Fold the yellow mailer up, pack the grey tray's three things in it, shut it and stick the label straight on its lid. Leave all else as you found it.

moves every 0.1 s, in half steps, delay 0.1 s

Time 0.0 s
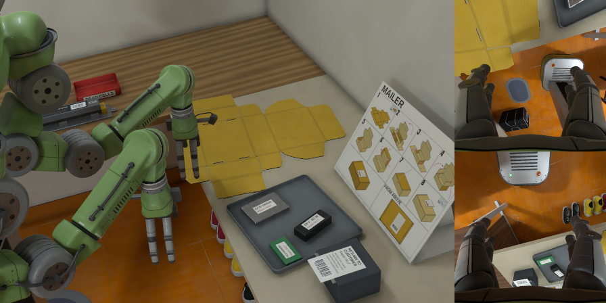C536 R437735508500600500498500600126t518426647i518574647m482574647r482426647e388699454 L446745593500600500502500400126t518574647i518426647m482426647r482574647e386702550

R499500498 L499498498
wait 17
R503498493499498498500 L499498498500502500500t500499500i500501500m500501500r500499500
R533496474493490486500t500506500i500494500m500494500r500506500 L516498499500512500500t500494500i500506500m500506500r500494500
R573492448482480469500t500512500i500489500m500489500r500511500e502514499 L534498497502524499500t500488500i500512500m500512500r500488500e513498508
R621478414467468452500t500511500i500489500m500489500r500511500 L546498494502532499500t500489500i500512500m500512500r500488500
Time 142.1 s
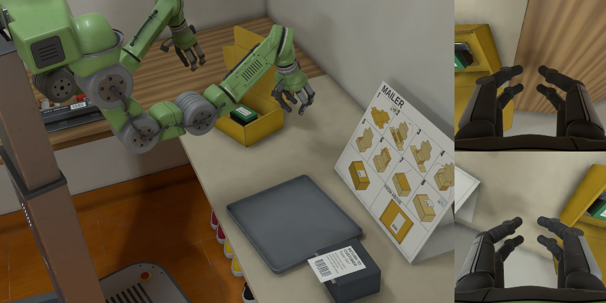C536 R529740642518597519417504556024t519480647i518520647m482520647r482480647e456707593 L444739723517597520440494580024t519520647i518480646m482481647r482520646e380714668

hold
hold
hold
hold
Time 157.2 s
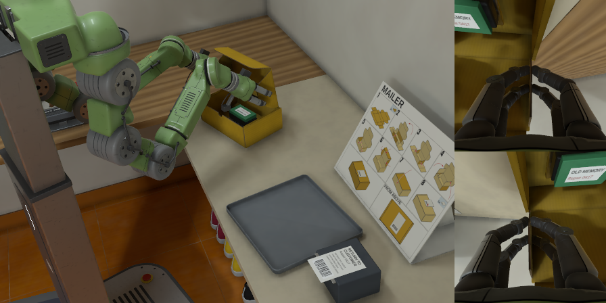C536 R501744664565561545445498583000t519493646i518506646m482507646r482494647e420735577 L468744706558561553432502573000t519507646i518494646m482493646r482507646e362728648

R482530488526496466500 L483528485527504468500
R486532485523492466500 L483530489528508470500
R488530489520492468500 L486530490527508473500
R491520494512494478500 L493520493517506482500
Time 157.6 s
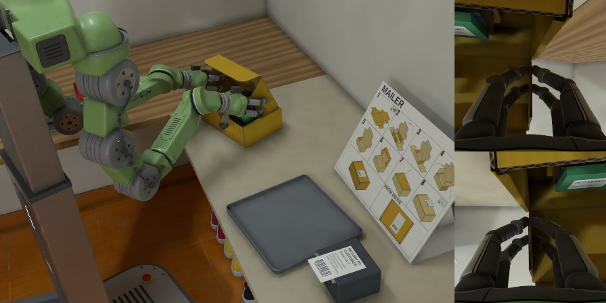C536 R499748662574539554442497581000t518493646i518506646m482507646r482494647e412739566 L465748704570540560434502575000t519507646i518494646m482493646r482507646e350732644

hold
Lr500481490
hold
Rt500518490i500476487m500477487r500526485 Lt500491496i500513494m500513494r500485493
Rt500527482i500464474m500465475r500538472 Lt500497499i500505498m500505498r500495498
Rt500533477i500457465m500458466r500545463 Lt500501500i500499500m500499500r500501500
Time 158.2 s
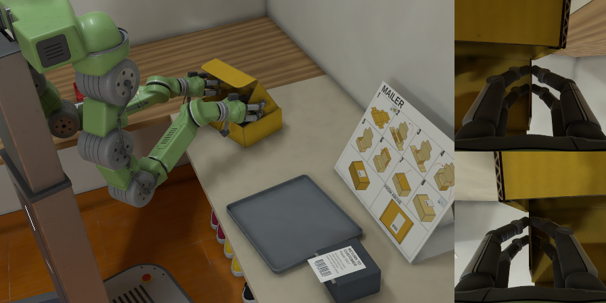C536 R498749661576532557441498580000t518493646i518506646m482507646r482494647e409740562 L465749704573533561435502576000t519508646i518494646m482493646r482507646e346734643

Rt500532477 Lt500501500m500499500r500501500
R498502501i500456465m500458466r500544463 L501502497t500501500i500498500m500498500r500501500
Lt500502500i500497500m500498500r500502500
Lt500505500i500493500m500494500r500506500
Lt500506499m500494500r500506499
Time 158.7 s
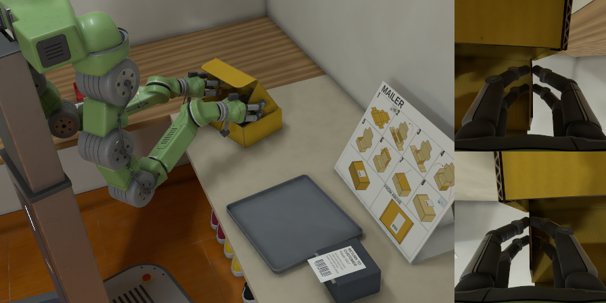C536 R498749661576532557441498580000t518494645i518506646m482506646r482495646e409740562 L465750704573533560436502576004t519511647i518491646m482491646r482511647e346734643

Lt500506499r500506499
Lt500504500r500502500
Lt500505500i500495500m500495500r500504500
L492498495i500494500m500495500r500504500
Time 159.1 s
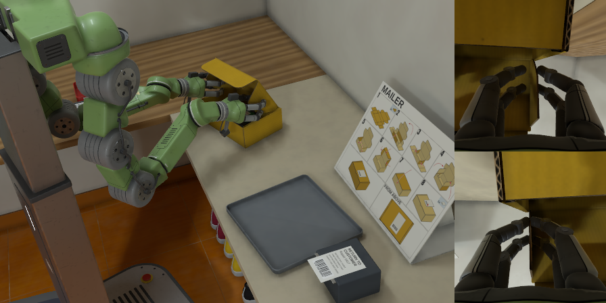C536 R498749661576532557440498580000t518494645i518506646m482507646r482495646e409740562 L465750704573533560436502577017t519518646i518485646m482485646r482516646e346734643

L482496488t500501500m500495500
L460496469
L439496454
L429496446
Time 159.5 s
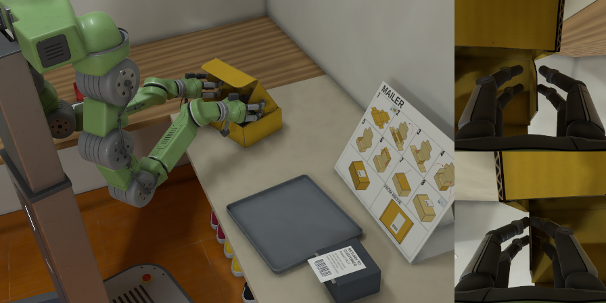C536 R498749661576532557440498580000t518494645i518506646m482507646r482495646e409740562 L461749700573533560436502577024t519521646i518480646m482480646r482520646e341733642

L428494456497498499500
L426486510481484500500e453484483
L426474565461470502500t500504500i500496500m500496500r500504500e497494462
L442454590446460502500t500509500i500491500m500491500r500509500
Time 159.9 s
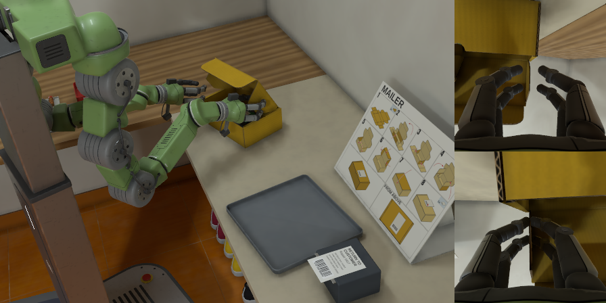C536 R498749661576532557440498580000t518494645i518506646m482507646r482495646e409741562 L444747696568539562430508571024t519520646i518480646m482480646r482520646e327729637

L465434589442458502500t500514500i500486500m500486500r500515500
L507410569442460502500t500512500i500488500m500488500
L544394545444460503500m500492500
L567392518443460504500
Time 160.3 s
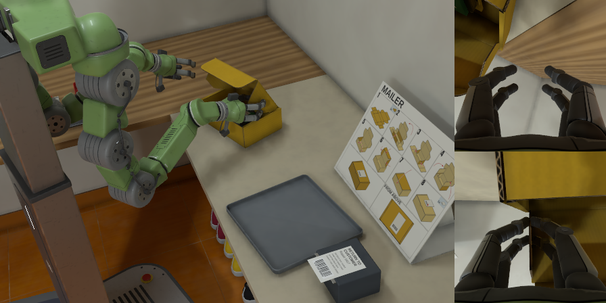C536 R498749661576532557440498580000t518494645i518506646m482507646r482495646e409741562 L439733712550565558414532540051t519534646i518467646m482467646r482534646e353725644

Re500502500 L578402492443458504500e660408584
Re500504500 L583430455444460506500e640414561
Re500504500 L585460425448462505500e618426538
L584480412449462507500
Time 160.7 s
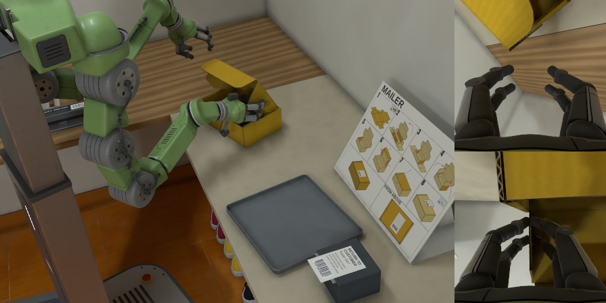C536 R498749661576532557440499580000t518494645i518506646m482507646r482495646e409741562 L454717709535584541407538503054t519535646i518465646m482465646r482535646e377712656

Re501502502 L583488410452462507500e585422509
Re501504502 L576498415458462516500e585422506
Re501506502 L570510424464464526500e586412504
Re501506502 L557524434469468532500e579412504
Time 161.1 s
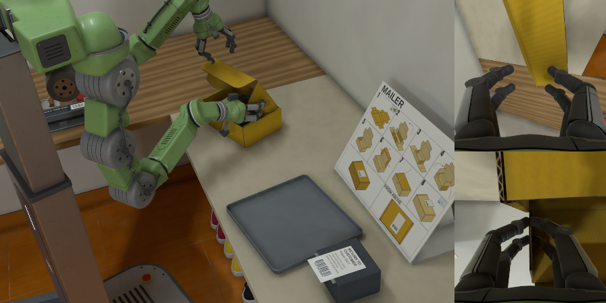C536 R498749661576532557440499580000t518494645i518506646m482507646r482495646e409742562 L473715688517597516410522463054t519535646i518465646m482465646r482535646e401690659

Re501506502 L544540447469468532500e573430510
Re501506502 L525554469471470529500e560460518
Rt500527482i500461472m500462472r500539470 L510564489475474524500e544492524
Rt500512494i500482491m500482491r500519490e499478498 L498550501485484514500e526510519
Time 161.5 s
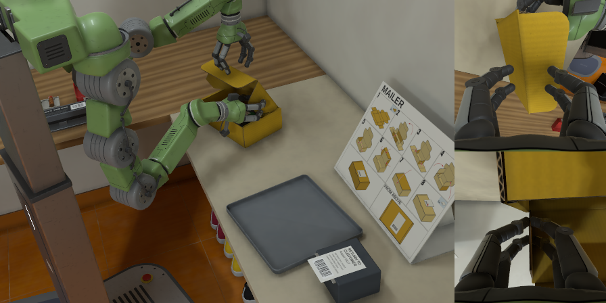C536 R498749661576532557440498580000t518494645i518506646m482507646r482495646e409743562 L481723678492600496419492442054t519535646i518465646m482465646r482535646e414679662

Rt500499500i500500501m500500501r500500501 Lr500500501
Rt500499500i500501500m500501500r500499500 L496506501500498500500
Rt500499500i500502500m500501500r500499500
Rt500500499i500502499m500502499r500499499
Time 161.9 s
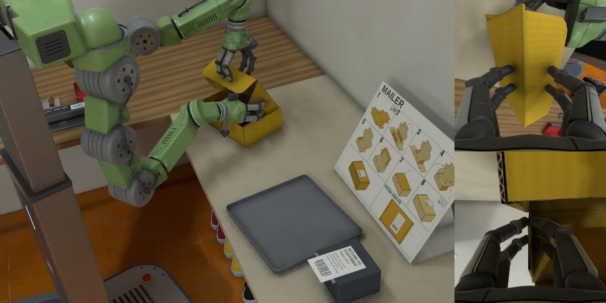C536 R498750661576532557440499580001t518491647i518507647m482509647r482492648e409740562 L481728678488599492423485438054t519535646i518465646m482465646r482536647e415680663

Rt500497499i500505499m500504499r500496499
Rt500493500i500507500m500507500r500491499
Rt500492500
Rm500503501r500495500
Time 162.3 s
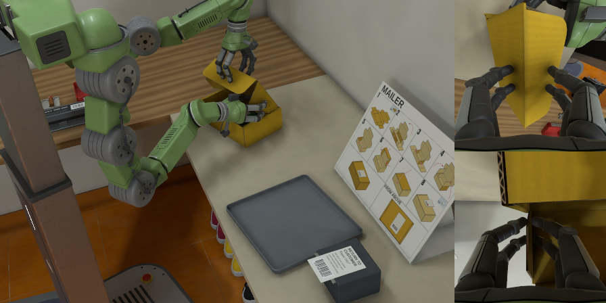C536 R498750661576532557440498580008t518487646i518511646m482512646r482489646e409740562 L481728679488599492423485439055t519536646i518465646m482465646r482536647e415680663

Rt500498500i500504500m500503500r500497500 Lr500499500
R494498494t500498500i500506500m500505500r500496500
R486496490i500505500 Lr500499500
R464496474
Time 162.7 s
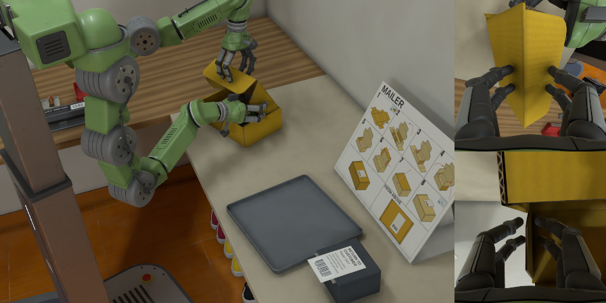C536 R497750661576532557440498580021t518481646i518518646m482518646r482482646e408740560 L481728679488599492423485438055t519536646i518465646m482465646r482536647e415680663

R443496456
R431496445
R432494444
R466492444500506512500
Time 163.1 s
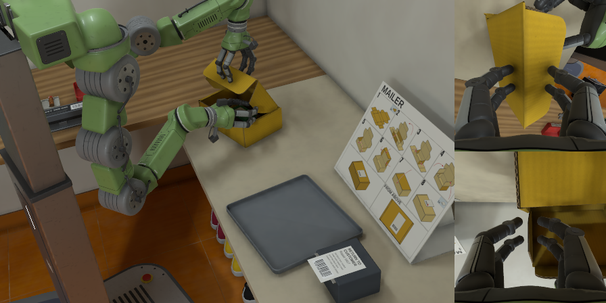C536 R488749653576533557440498580024t518481646i518520646m482520646r482480646e403739550 L481728679488599492423485438055t519536646i518465646m482465646r482535647e415680663

R512488445500512526500 Lt500499500i500501500m500502500r500499500
R538484444500514533500 L492510495507500488500t500497500i500505500m500505500r500494499
R543482446500516533500 L483522489516500477500t500494500i500509499m500509499r500490499
R542480447500516533500 L476528482522500471500i500509499m500509499
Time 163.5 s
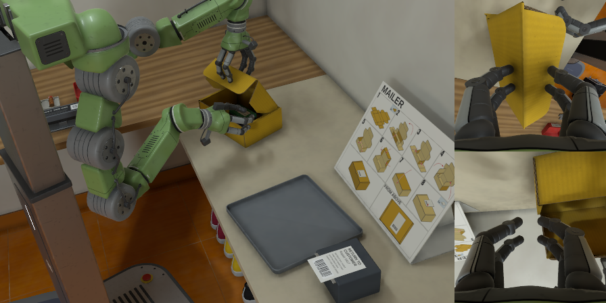C536 R487747641573544552447489584024t518480646i518520646m482520646r482480646e398736546 L481729678491599494422489438053t519535646i518465646m482466647r482535647e414683662

R545478452501516535500 L475530480525500469500t500495499r500492499
R565474467501518542500 L477528484525502469500
R588468481499522550500 L481530486524502470500
R600460492499522553500 L483532489524500470500m500505499
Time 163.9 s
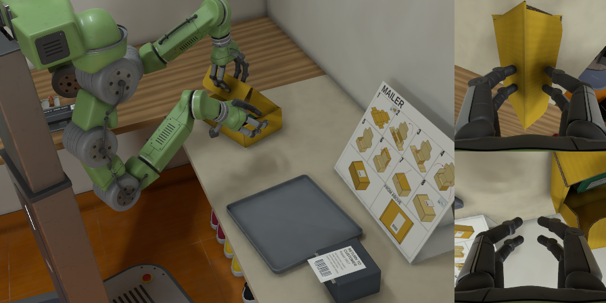C536 R500743631562565543465474590024t518480646i518520646m482520646r482480646e410735564 L477735675516598513423520440043t519529646i518470646m482470646r482530646e396706653

R600458497499522550500 L483532489524500470500m500504499
R567468497499516534500 L483532489524500470500i500502500m500502500
R524484496 L483532489524500470500i500501500m500501500
L487522492516500477500r500496499
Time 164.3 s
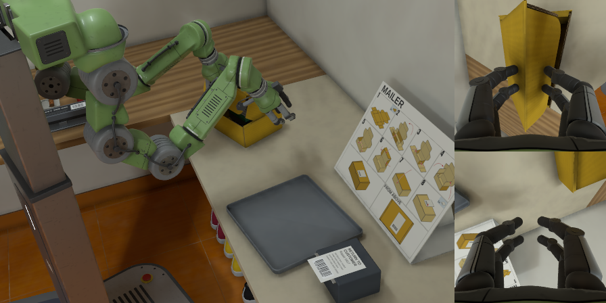C536 R517736630545582536486467593024t518480646i518520646m482520646r482480646e432727576 L475741673536589529430546445040t519529645i518473645m482473645r482529646e381720648

R494500499500500500500
L498504501m500502499
Li500502499
hold
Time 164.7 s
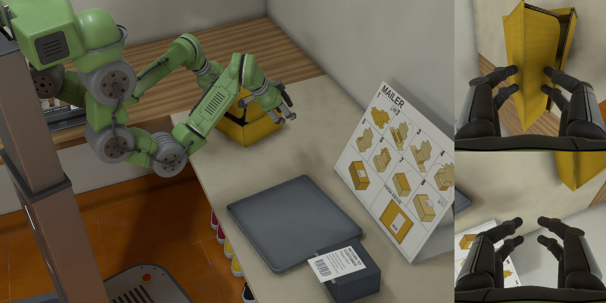C536 R517736629545582536486467593024t518480646i518520646m482520646r482480646e432727576 L474743673542584533434554447041t519529645i518472646m482472646r482528645e377722647

Lm500502500
hold
R499498503
hold
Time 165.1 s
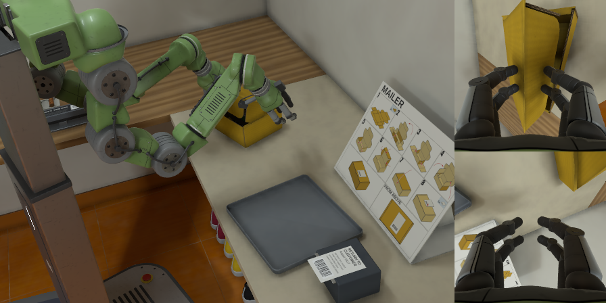C536 R517736629545582536486467593024t518480646i518520646m482520646r482480646e432727576 L474743673542584533434554447040t519529645i518472645m482472645r482528645e377722647

Li500502500
hold
hold
L488522496512500485500
L478538493520500475500
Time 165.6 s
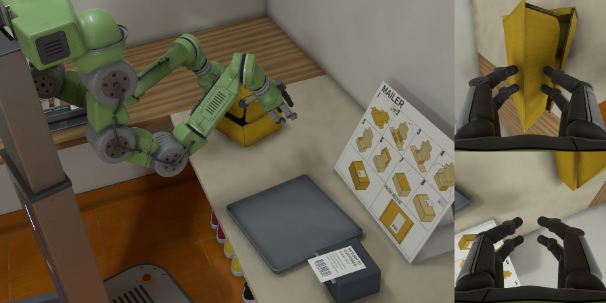C536 R517736630545582536486467593024t518480646i518520646m482520646r482480646e432727576 L474743673543584534435555448040t519529645i518472645m482472646r482528645e374724647

L476532492507500493500r500498500
R497498499 L481518493488500518500
L486514493472500535500t500501501i500501500m500502500r500499500
L486520490467500541500t500502501i500499501m500499500r500502501
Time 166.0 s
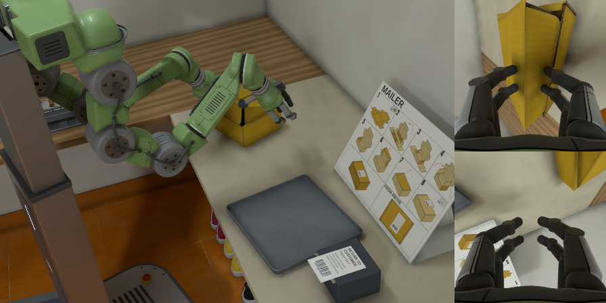C536 R517736630545582536486467593024t518480646i518520646m482520646r482480646e432727576 L470748671545582536436558449041t519529645i518472646m482471646r482527645e370726646

L487528492471500536500i500498501m500498501r500504501
L487538492480500528500i500498501r500504501
L491538494488500515500
L493532497
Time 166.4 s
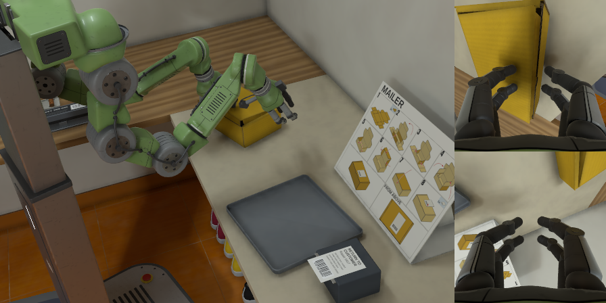C536 R518737630545582536486467593024t518480646i518520646m482520646r482480646e432727576 L467756669521596518425527440046t519530646i518468647m482468647r482530646e381719649

L496518498498500501500
L497506499i500502500
L497494499
L498480501t500498500i500504499m500503499r500498500
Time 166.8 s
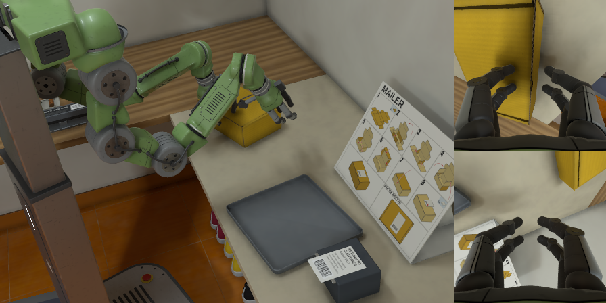C536 R517736630545582536486467593024t518480646i518520646m482520646r482480646e432727576 L467758668521596517425526440048t519530646i518467647m482467647r482530646e381720649

L500470500t500496500i500506499m500506499r500495500
L500466500t500496500i500505500m500505500
L500464507497500499500t500496500i500504500m500504500r500495500
L504464524489500498500t500496500i500504500m500504500r500495500
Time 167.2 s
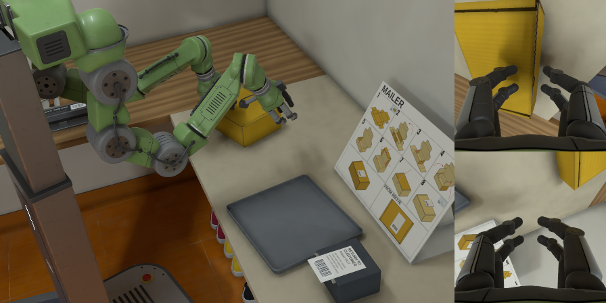C536 R517737630545582536486467593024t518480646i518520646m482520646r482480646e432727576 L467753669520597516424526440038t519527646i518473646m482473646r482526646e382717650

L513470556475502495500t500496500i500505500m500505500r500495500
L522474586462504493500t500496500r500495500
L526476602457506492500t500496500i500504500m500504500r500496500
L525478605456506491500t500496500i500504500m500504500r500495500
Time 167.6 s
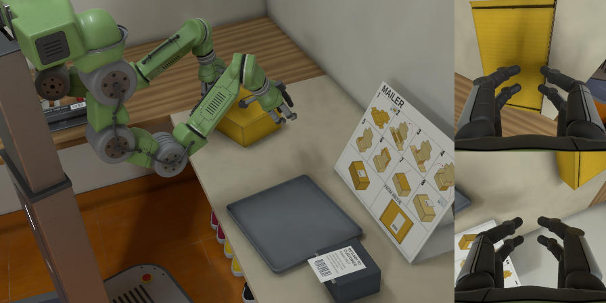C536 R517736630545582536486467593024t518480646i518520646m482520646r482480646e432727576 L471747681523597496424515437028t519522646i518477646m482477646r482521646e389710661

L524478603455506489500t500496500i500504500m500504500r500496500e548456595
L522478596457504490500t500496500i500504500m500504500r500496500e546454596
L512484559474502493500t500496500i500504500m500504500r500495500e529468562
L503492519t500496500i500504500m500504500e510488522
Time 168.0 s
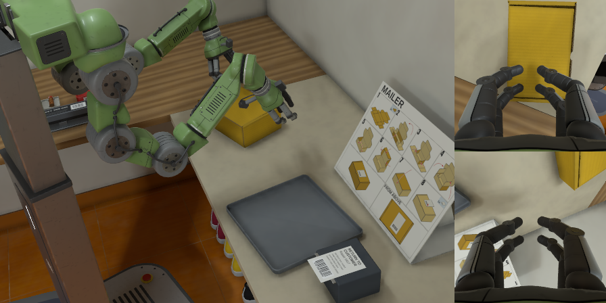C536 R517737630545582536486467593024t518480646i518520646m482520646r482480646e432727576 L476743700528590467422502437020t519518646i518481646m482481646r482517646e397703676

Lt500496500i500504500m500504500r500495500e504500502
Lt500496500i500504500m500504500r500495500
L498500494500500500500t500496500i500504500m500504500r500495500
L499500498t500496500i500504500m500504500r500495500
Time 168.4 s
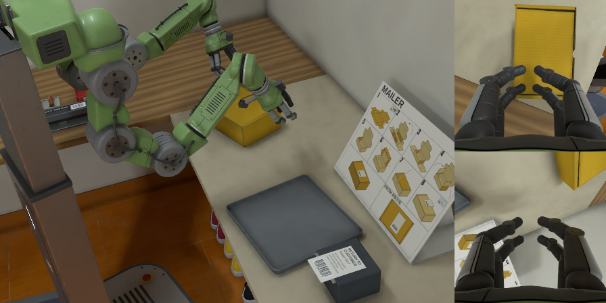C536 R517736630545582536486467593024t518480646i518520646m482520646r482480646e432727576 L476742702529588464422500438011t519513646i518486646m482485646r482512646e398701679

Lt500496500i500505500m500505500r500495500
Lt500496500i500505500m500505500r500495500
Lt500496500i500505500m500505500
Lt500496500i500505500m500505500 B498500495
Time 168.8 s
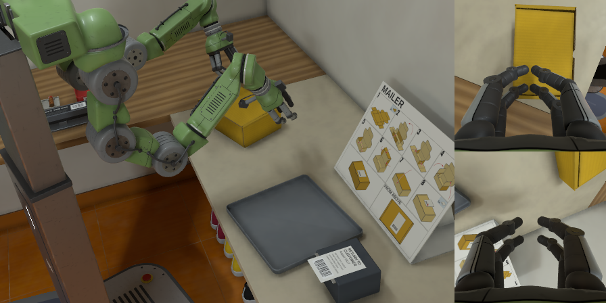C536 R517737630545582536486467593024t518480646i518520646m482520646r482480646e432727576 L476742702529588463422500438001t519508646i518491646m482490647r482506647e398701679

Lt500499500i500503499m500503499r500497499 B495500484
Lt500489495i500517492m500517492r500482491 B489500469
Lt500488494i500518491m500518491 B484500455
Lt500496498i500507497m500507497r500492497 B480500443
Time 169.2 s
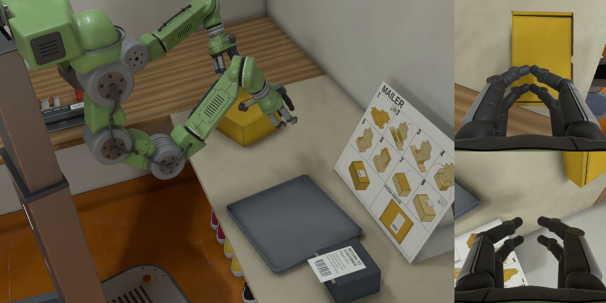C536 R517737622547582533490467594024t518480646i518520646m482520646r482480646e429727572 L479742697527588462419500441000t519506646i518493646m482493647r482505647e400701676

Lt500498499i500504498m500505498r500495498 B477500435
Lm500504498r500496498 B475501428
Li500504498 B474501425
Li500504498 B474501426
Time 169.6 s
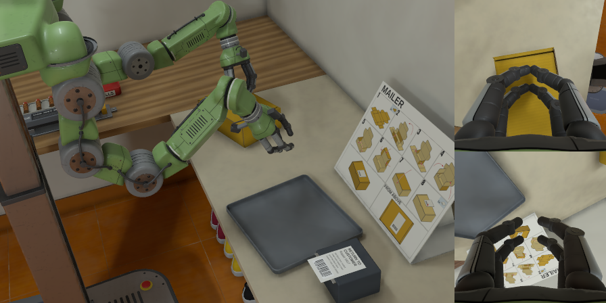C536 R510736583553582523510467594024t518480646i518520646m482520646r482480646e411727551 L489742664519588457408500460000t519506646i518493646m482492647r482505647e408701660

B475501429
Lt500498498 B477501435
B481501444
B485500456
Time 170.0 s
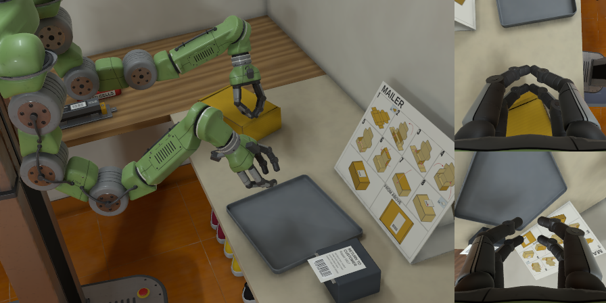C536 R496736550557582512529467590024t518480646i518520646m482520646r482480646e394727539 L492742633510588454402500479000t519506646i518493646m482492647r482505647e412701646

Lm500504498 B489500469
B494500484
Lr500496498
hold
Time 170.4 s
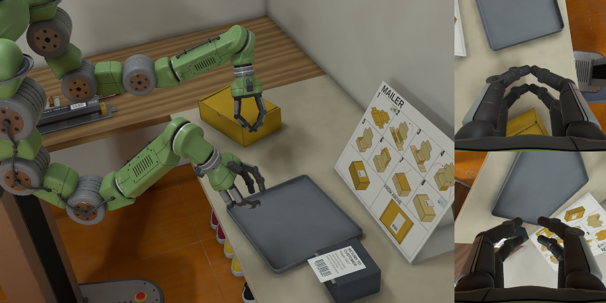C536 R489736537557582508536467587024t518480646i518520646m482520646r482480646e388727535 L491742621506589454401500487000t519506646i518494646m482492646r482505647e412701641

hold
Lr500496498
hold
Lm500504498
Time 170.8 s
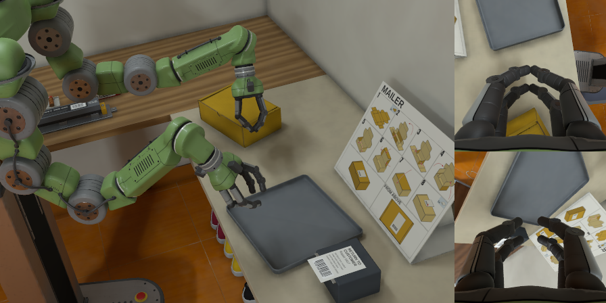C536 R489737538557582507536467587024t518480646i518520646m482520646r482480646e388727536 L491742621506588454401500487000t519506646i518494646m482492646r482505646e412701641

hold
Li500503499
hold
Lr500497498
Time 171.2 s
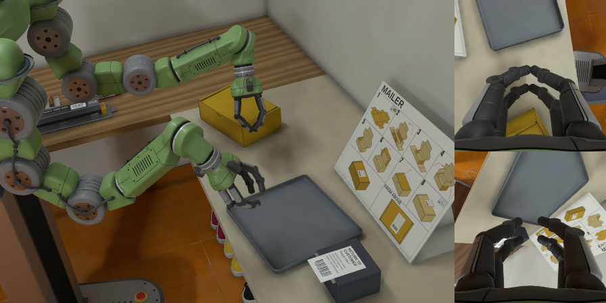C536 R489736538557582507536467587024t518480646i518520646m482520646r482480646e388727535 L491742621506588454401500487000t519506646i518494646m482492646r482505646e412701641

R502500492504502499500t500499500i500501500m500501500r500499500 L495498510500498500500
R514510460517512496500 L487498549500490500500
R528520429530524495500 L481498589500484500500
R535524415536528493500 L479498607500480500500
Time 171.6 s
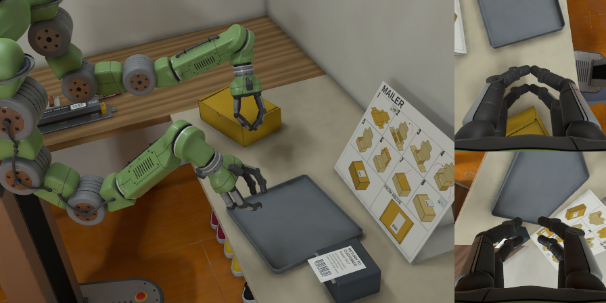C536 R492738532559580511541460582025t518480646i518521647m482521646r482479646e389727533 L490742628508588454402500482000t519506646i518493646m482492646r482505646e409702645

R537522414538528492500 L477498608500480500500
R537524414538530492500 L476500609500480500500
R537524414538530492500 L477500608500480500500
R537524414538530492500e510498479 L477500608500480500500e488504541
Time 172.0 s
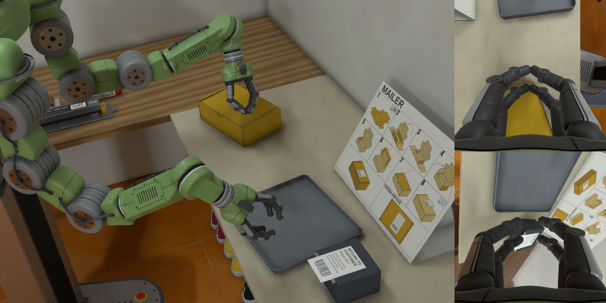C536 R500743515565573519553438558025t518480646i518521647m482521646r482479646e392727525 L486742651515588455405500468000t519506646i518493646m482492646r482505646e405702654

R536524412538530492500e521496463 L477498608502480499500e491502542
R537526414538528492500e526496459 L477498608503480501500
R532522422534526494500 L477498608501478502500
R519512452521518496500 L477498608500478500500m500503498
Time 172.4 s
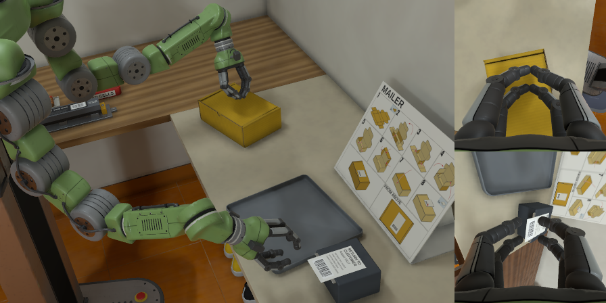C536 R509749497573564524558423526026t518480646i518521647m482521646r482479646e397726517 L481742675522588458411500454000t519506646i518493646m482492646r482505646e403701663

L477500608502480499500
R498498501 L477498608502480499500
L478498598500482500500m500503499
L486498559500488500500
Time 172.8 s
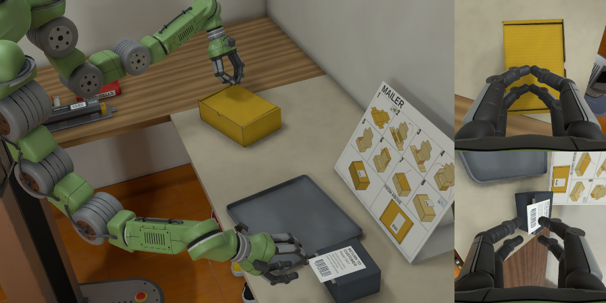C536 R510750493575562524559421518026t518480646i518521647m482521646r482479646e398726516 L477742698528588462419500441000t519506646i518493646m482492645r482505646e402698673

L496498519
hold
hold
hold
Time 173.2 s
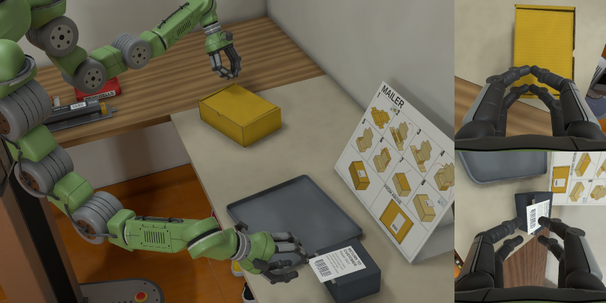C536 R510750493575562524559421519026t518480646i518521647m482521646r482479646e398726516 L476742703529588462421500438000t519506646i518493646m482492646r482505646e402698675

hold
L498498501
L498496501
hold
